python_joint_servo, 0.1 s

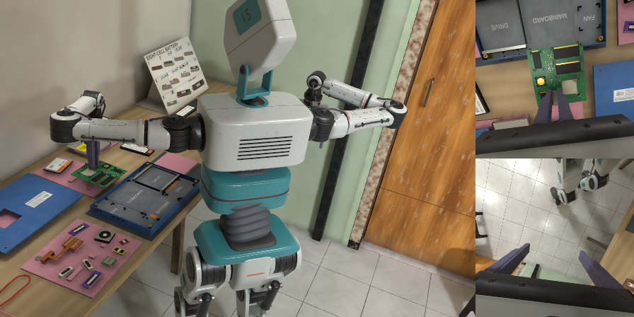R joints 99 88 -89 133 -83 97 -102, 304 -355 175, 0 0 -100, 54 84 0, 128. L joints 92 78 -101 101 -92 81 -111, 414 446 80, 1 1 -100, -72 69 0, 13. Torso joints 365. Base. Camera -1197 576 1094, 79 -34 -51, -33 -94 12
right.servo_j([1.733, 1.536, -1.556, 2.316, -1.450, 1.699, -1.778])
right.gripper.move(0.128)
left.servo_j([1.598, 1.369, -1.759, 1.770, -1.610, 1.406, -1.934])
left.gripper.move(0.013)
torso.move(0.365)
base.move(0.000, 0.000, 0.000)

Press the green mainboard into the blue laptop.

left.servo_j([1.584, 1.439, -1.752, 2.000, -1.641, 1.418, -1.763])
left.gripper.move(0.000)
